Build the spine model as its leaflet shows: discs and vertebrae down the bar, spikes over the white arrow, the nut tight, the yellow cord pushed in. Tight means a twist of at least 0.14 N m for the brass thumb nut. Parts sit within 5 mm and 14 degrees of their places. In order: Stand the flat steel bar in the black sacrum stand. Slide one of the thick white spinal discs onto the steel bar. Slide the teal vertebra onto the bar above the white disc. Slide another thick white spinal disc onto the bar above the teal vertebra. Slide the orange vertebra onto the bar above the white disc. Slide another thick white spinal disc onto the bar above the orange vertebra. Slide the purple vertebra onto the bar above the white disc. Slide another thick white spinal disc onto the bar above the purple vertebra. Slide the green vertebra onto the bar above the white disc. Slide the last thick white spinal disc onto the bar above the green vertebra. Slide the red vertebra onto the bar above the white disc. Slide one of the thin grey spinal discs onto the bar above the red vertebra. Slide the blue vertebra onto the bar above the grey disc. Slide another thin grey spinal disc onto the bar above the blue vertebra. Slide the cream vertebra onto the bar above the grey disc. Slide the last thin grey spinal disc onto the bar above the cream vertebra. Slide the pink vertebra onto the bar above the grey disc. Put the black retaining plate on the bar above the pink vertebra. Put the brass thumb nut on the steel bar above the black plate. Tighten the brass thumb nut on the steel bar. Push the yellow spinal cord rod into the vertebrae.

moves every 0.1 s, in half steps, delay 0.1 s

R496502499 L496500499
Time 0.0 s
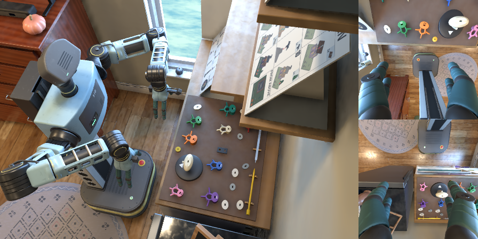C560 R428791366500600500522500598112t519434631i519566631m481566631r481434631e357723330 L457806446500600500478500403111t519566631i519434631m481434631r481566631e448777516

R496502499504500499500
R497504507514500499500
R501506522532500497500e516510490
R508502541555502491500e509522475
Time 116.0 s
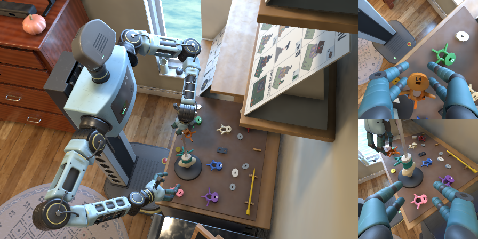C560 R461833364554564555571500430059t519462631i519537631m481537631r481463631e379747313 L473847442488598517579499561034t519525631i519475631m481471632r481529632e486785508

L461446500495430497500m500513497
L469444492498430501500r500487497
L474440486501428502500m500514497
L475434484501428502500r500486497
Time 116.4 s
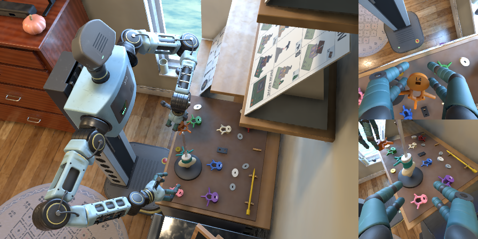C560 R461834363554564555571501430059t519462631i519537631m481537631r481463631e379747313 L467837440484598509546499589034t519525631i519475631m481471632r481529632e485785511

L477430481500430500500m500515496r500485496
L478426479500430500500m500516496
L479424476500430500500r500484496
L481426476500428500500m500517496e516476481
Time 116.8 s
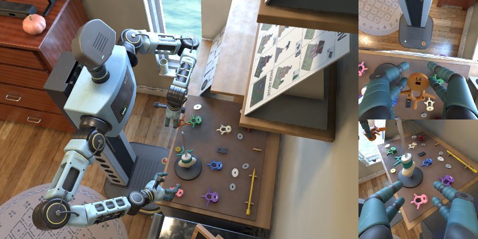C560 R461833364554564555571500430059t519462631i519537631m481537631r481463631e379747313 L463824436482598501503499600034t519525631i519475631m481471632r481528632e486784509

L484426477500430500500m500517495r500483495e523458484
L486428477500430500500m500518495e522454482
L492430475500430500500m500519495r500482495
L495432472498428501500
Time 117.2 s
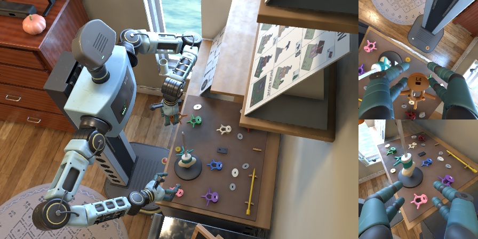C560 R461833364554564555571501430059t519462631i519537631m481537631r481463631e379747313 L461811431484599494461499592034t519525631i519475631m481471632r481528631e490777506

L501434471496430501500m500520494r500481495
L506432467494430502500
L512428466490430503500m500521494r500480495
L517426462486430504500r500480494
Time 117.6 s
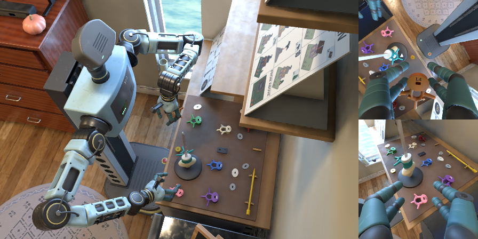C560 R461833364554564555571501430059t519462631i519537631m481537631r481463631e379747313 L462799425488598485425501566034t519525631i519475631m481472631r481528631e492772501

L521426461485432504500m500521494r500479494
L524428459485432504500m500522493
L528430458485432504500r500478494
L530434457484430502500m500523493
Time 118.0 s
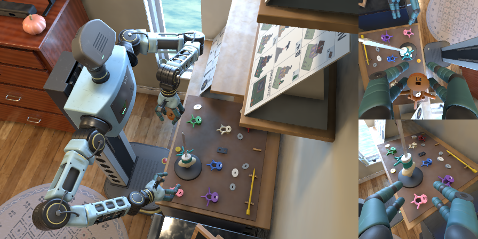C560 R461833364554564555571500430059t519462631i519537631m481537631r481463631e379747313 L467786417495596473404503529034t519525631i519475631m481472631r481528631e493766497

L533436458484430502500r500477493
L531438461484434502500m500524493
L530440463484438502500m500524492r500476493
L523448469486446502500m500525492
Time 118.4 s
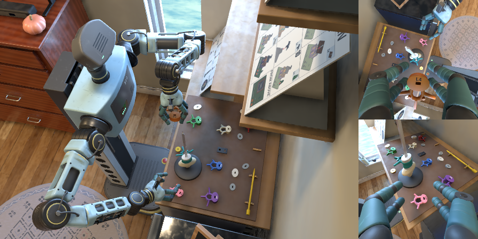C560 R461833364554564555571500430059t519462631i519537631m481537631r481463631e379747313 L473775409506593464401502488034t519525631i519475631m481472631r481528631e494759492

L519460478490458503500r500475492
L511474487492474502500
Lm500526492r500474492
L500496500498496499500m500526491
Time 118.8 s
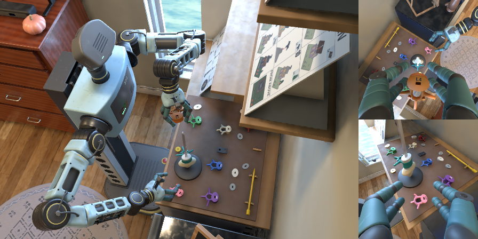C560 R461833363554564555571501430059t519462631i519537631m481537631r481463631e379747313 L476769405512591462405500468034t519525631i519475631m481472631r481528631e494756489

Lm500527491r500473491
hold
Lm500528491r500472491
Lm500528490
Lr500471490
L497500505m500529490
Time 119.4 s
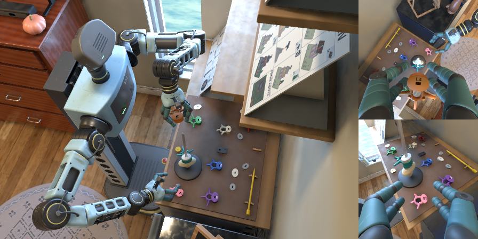C560 R461833364554564555571501430059t519462631i519537631m481537631r481463631e379747313 L476769405513591461405500468034t519525631i519475631m481472631r481528631e494756489

hold
Lm500530489r500470489
hold
Lr500469489
Lm500531489
L499498502m500531488
L504500491m500532488r500468488
L508502475
L513504455
